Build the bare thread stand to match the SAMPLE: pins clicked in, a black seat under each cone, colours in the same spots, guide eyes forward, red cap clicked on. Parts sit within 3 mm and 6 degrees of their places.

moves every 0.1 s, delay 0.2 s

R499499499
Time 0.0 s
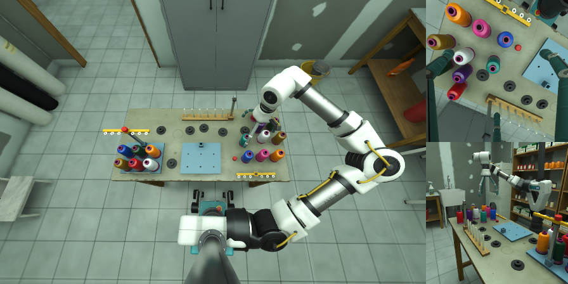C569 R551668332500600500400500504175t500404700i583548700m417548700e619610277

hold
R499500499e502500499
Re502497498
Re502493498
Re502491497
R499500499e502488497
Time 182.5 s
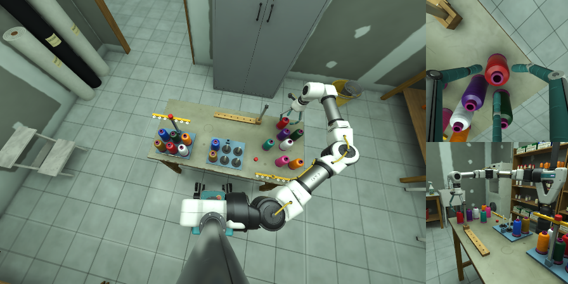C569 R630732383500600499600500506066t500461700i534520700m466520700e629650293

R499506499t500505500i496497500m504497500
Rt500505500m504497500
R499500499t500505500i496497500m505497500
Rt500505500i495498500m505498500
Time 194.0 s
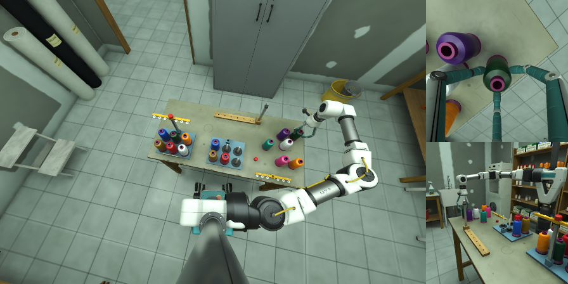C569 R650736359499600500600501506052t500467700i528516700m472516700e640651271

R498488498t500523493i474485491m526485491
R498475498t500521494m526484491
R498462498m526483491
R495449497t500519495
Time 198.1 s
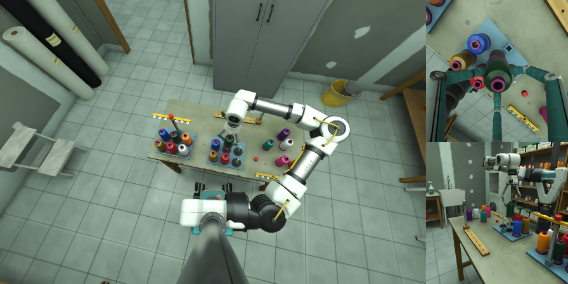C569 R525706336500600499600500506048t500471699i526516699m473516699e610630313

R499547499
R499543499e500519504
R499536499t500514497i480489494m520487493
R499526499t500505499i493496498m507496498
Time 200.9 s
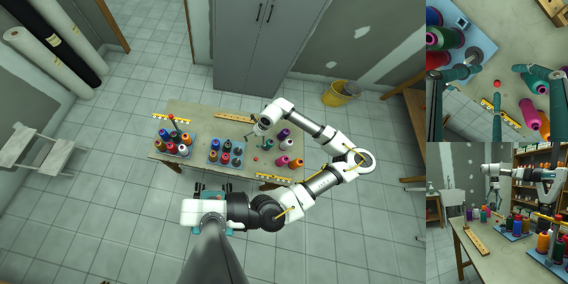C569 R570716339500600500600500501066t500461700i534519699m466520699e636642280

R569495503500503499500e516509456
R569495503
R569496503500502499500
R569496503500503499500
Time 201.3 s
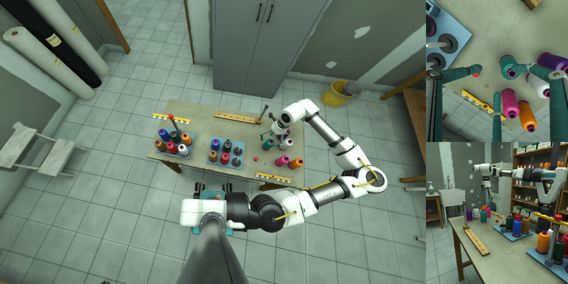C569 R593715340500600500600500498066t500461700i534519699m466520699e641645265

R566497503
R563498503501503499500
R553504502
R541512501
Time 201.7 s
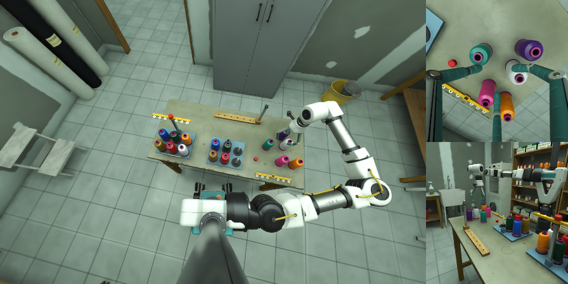C569 R616714341499600500600501495066t500461700i534519699m466520699e643648256

R526517500500501499500
R513516500
R504511500
hold
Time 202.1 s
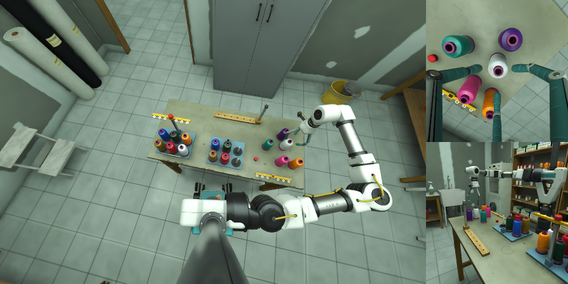C569 R628719342500600500600500493066t500461700i534519699m466520699e644650254

R499501499
hold
hold
R499504499
R498510498
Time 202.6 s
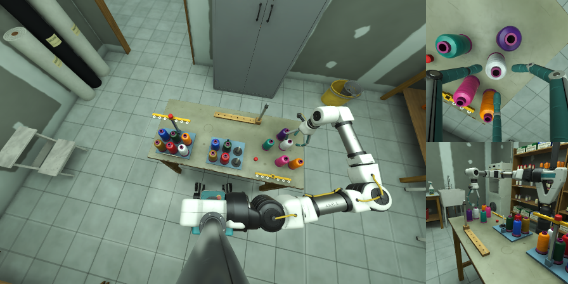C569 R628721342500600500600500493066t500461700i534519699m466520699e644650254

R498519498
R498526498
R498528498
R498525499
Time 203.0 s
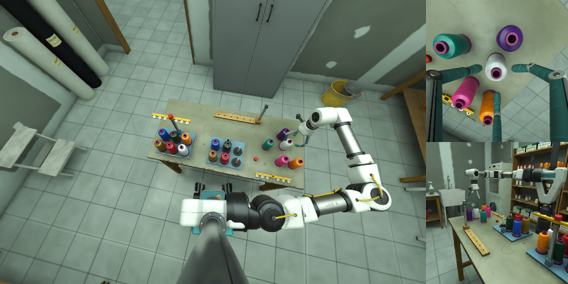C569 R628727341500600500600500493066t500461700i534519699m466520699e644651254

R498518499
R499512499t500503500i498499501m502499501
R499507499t500505500i496498501m504497501
Rt500505500m504497500
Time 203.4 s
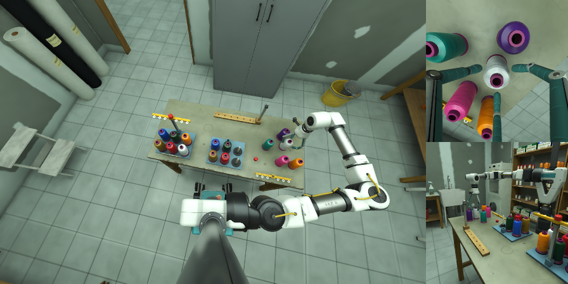C569 R628734341500600500600500493066t500461700i534519699m466520699e644652254

Rt500505500i495497500m505497500
Rt500506500i495497500m505497500
R499499499t500506500i495497500m505497500
Rt500501500i499499500m505497500
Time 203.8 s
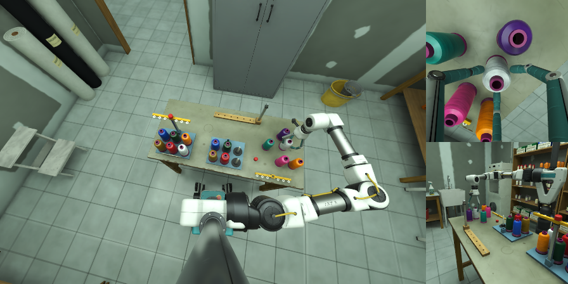C569 R628736341500600500600500493054t500467700i529517700m471517700e644652254

Rt500505498i494496498m506497498
R499499499t500513496i484490495m516491495
R499495499t500522494i474485491m525486491
R498487499t500523494i472484491m526485491
R498474498
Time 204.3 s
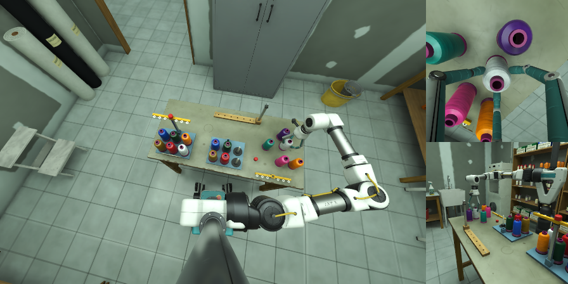C569 R628736341500600500600500493048t500470699i527516699m475515699e644652254

R496459497t500521494i473482490m526484491
R492447494500499500500
R485442488
R475448481
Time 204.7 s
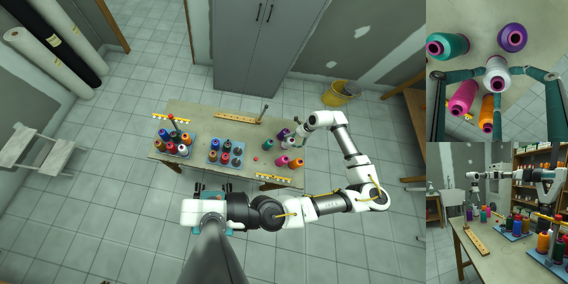C569 R627725341500600500600500493048t500470699i526517699m475515699e644651253

R465462473500498500500
R455475468
R446484466499497500500
R439488468499497500500
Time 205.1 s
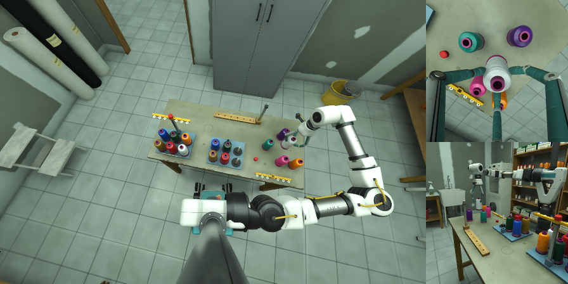C569 R617710333500600501600500495048t500470699i526517699m475515699e644650249

R435490472499497500500
R433491475499497501500
R432491478499497501500
R431492480499497501500
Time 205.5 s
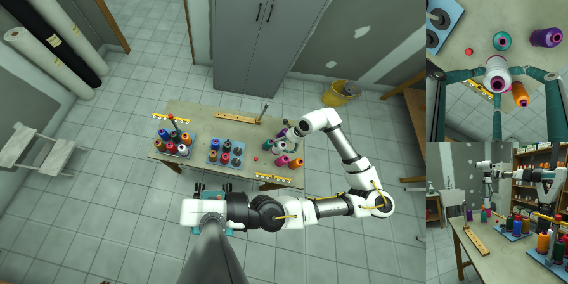C569 R596707324501600500600499499048t500470699i526517699m475515699e644649251

R430492482500497501500
R430491483500497501500
R430491484
R432492486499498501500t500520495i474481490e478463548
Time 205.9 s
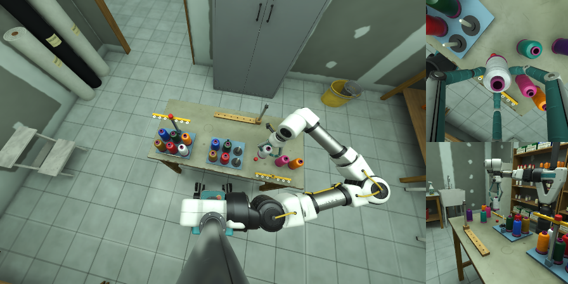C569 R572705318501600500600499502047t500470699i526516699m475515699e641646265

R435493487499497500500
R442495488
R449497489500498500500
R462501492
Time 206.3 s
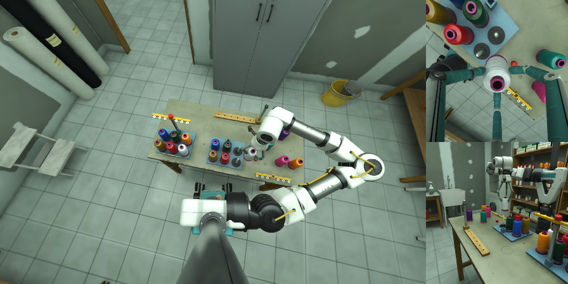C569 R549703313501600500600499506047t500470699i527516699m475515699e633634284

R476503494500499501500
R486504496
hold
hold
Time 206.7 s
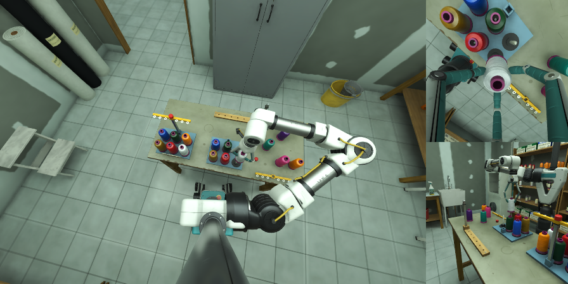C569 R541704312501600500600499507047t500470699i527516699m475515699e627631294

hold
hold
R498505499
R498513500e501505499
R498526500501500499500e501509502
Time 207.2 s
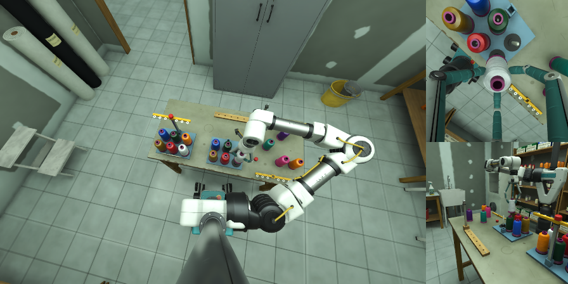C569 R541705312500600500600500507047t500470699i527516699m475515699e627631294

R498536499e501512503
R498543499
R498545499
R499542499
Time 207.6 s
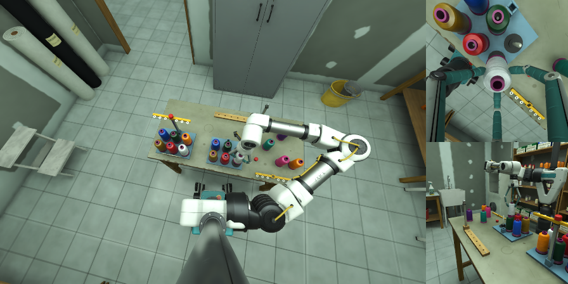C569 R540716312501600500600499507047t500470699i527516699m475515699e626634296

R499535498t500515497i480486494m519488494
R499525498t500505499i493495498m507496498
R499516499t500499500i501500500m499500500
R499508499t500499500i501501500m499501500
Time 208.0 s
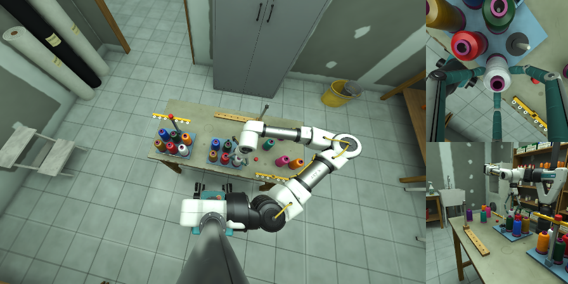C569 R540729312501600500600499507048t500469699i527516699m475515699e625641298

R499503499t500499500i501501500m498501500
Rt500498500i501501500m498501500
Rt500495500i505503500m494503500
Rt500494500
Rt500496500i503501500
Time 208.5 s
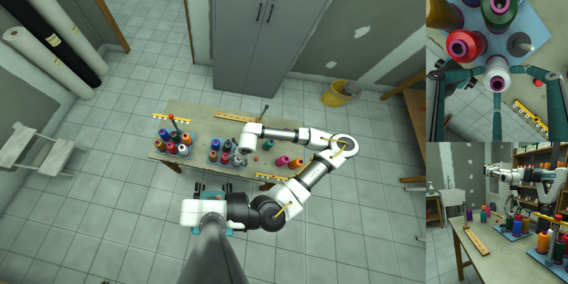C569 R540731312501600501600499507056t500466699i530518700m471517699e625642299

Rm498501500
R499495499
R499488499
R499479499
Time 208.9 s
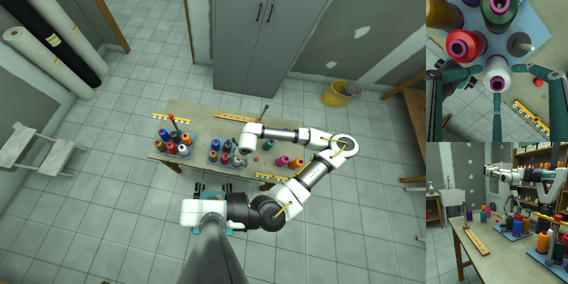C569 R540731312501600501600499507064t500462699i533519700m467519699e625642299

R499471499e504487491
R504468499e510485484
R515472498
R530479497t500499500i501501500m499500500
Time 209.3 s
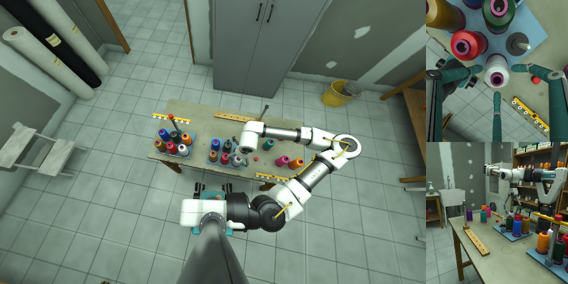C569 R540724312501600501600499506064t500462699i533519700m467519699e626638297

R546487497
R558492497
R564495497500500500500
R565496497
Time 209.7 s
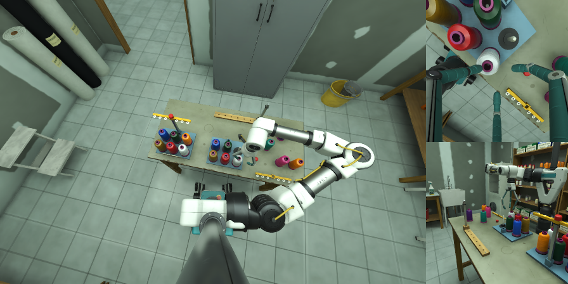C569 R552718311501600501600499507065t500461699i534520700m467519699e637641279

R566496496500500500500
R566496496
R566496496
R565496497
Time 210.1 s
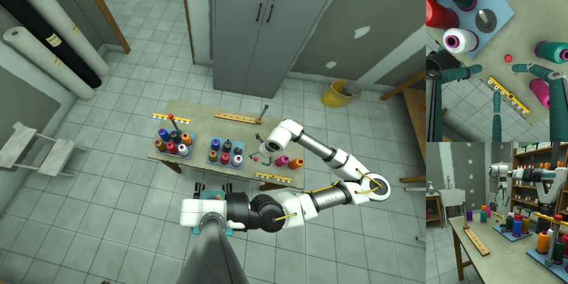C569 R577716311499600501600501507066t500461699i534520700m466519699e644649253

R565496497e499519447
R566496497499500499500e497520453
R566496497
R566496497
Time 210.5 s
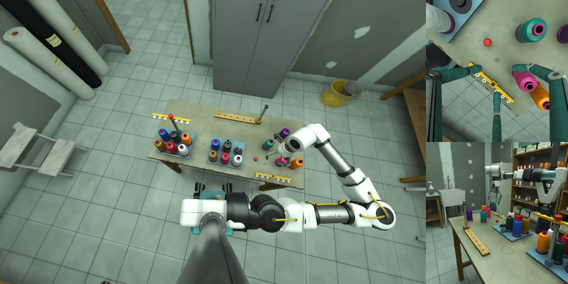C569 R597715310499600501600501507066t500461699i534520700m466519699e644655234

R566497496
R564497496
R560499496e496509482
R549505497
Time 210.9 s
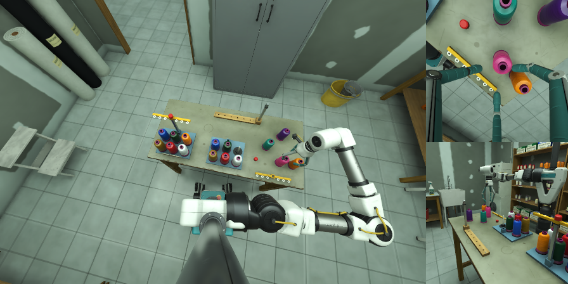C569 R620715309499600500600501507066t500461699i534520700m466519699e643659224

R536513498
R522517498
R511516499
R504510499
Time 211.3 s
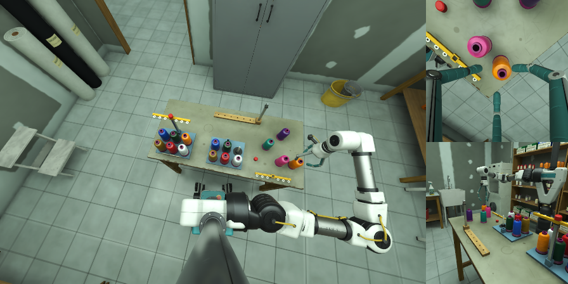C569 R636718308499600500600501507066t500461699i534520700m466519699e642661221

R500505499
hold
hold
hold
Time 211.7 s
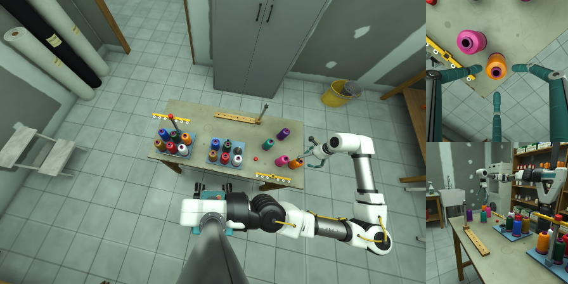C569 R638721308500600500600500507066t500461699i534520700m466519699e642661220

R498503499
R498509498
R498519498
R498525498
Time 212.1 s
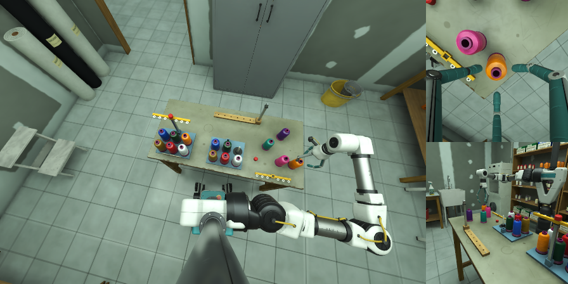C569 R638724308500600500600500507066t500461699i534520700m466519699e642661220

R499527498e499503496
R499524498e499504496
R499518499e499504497
R499511499t500502500i498498500m502499500
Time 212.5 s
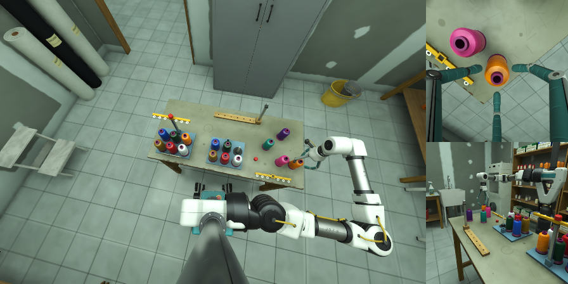C569 R638732307500600499600500507066t500461699i534520700m466519699e641661218

R499506500t500504500i496497500m504498500
R499504499
Rt500504500i495498500m504498500
Rt500504500i495498500m504498500
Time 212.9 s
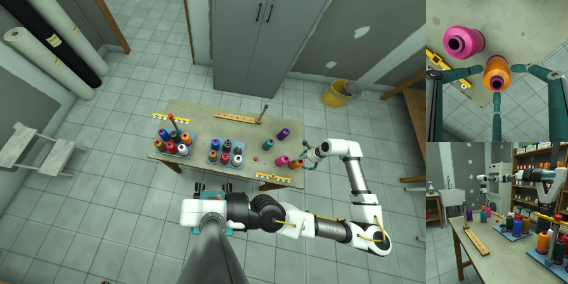C569 R638735308500600500600500507058t500464699i531517700m469518699e641662219

Rt500504500i495498500m504498500
Rt500504500i496497500m504497500
Rt500499500i499499500m501499500
Rt500507498i490494497m510494497
R499495499t500516496i480488494m520488494
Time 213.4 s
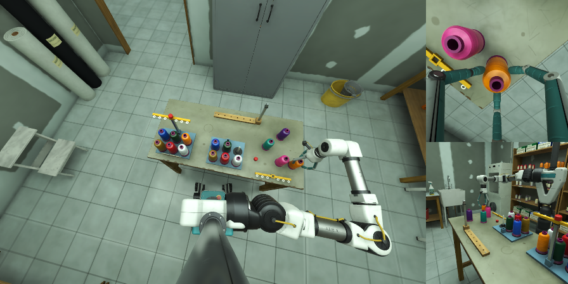C569 R638736308500600500600500507051t500467699i527516700m472516700e641662219

R498488499t500522495i473485491m527484491
R498475499t500521495
R496462499
R493450500i475485491e501500505
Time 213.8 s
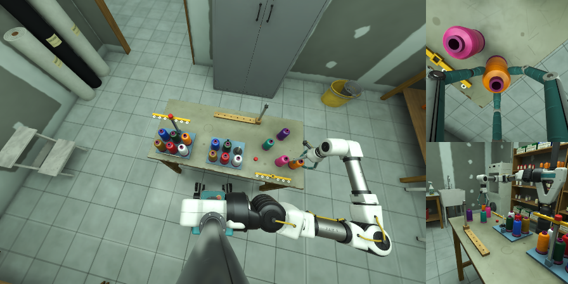C569 R638733308500600500600500507048t500469699i525515699m474516699e641662218

R488441502
R480438504
R469442507
R457453510
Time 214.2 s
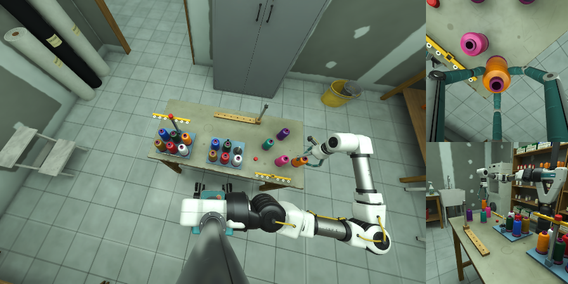C569 R633713309500600500600500507047t500469699i525515699m474516699e642661222

R446469513
R439483514e504488533
R435492515
R434495516
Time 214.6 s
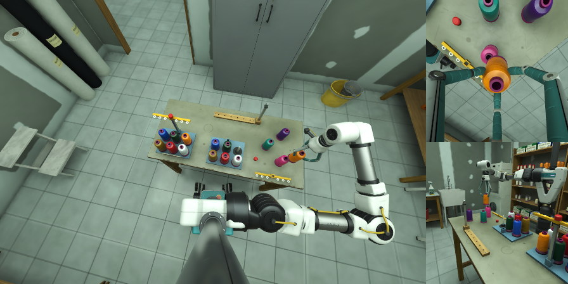C569 R618703313500600500600500507047t500469699i525515699m474516699e644656232

R433496516
R433497515
R432498515t500519495m526483491
R433498515e491479551
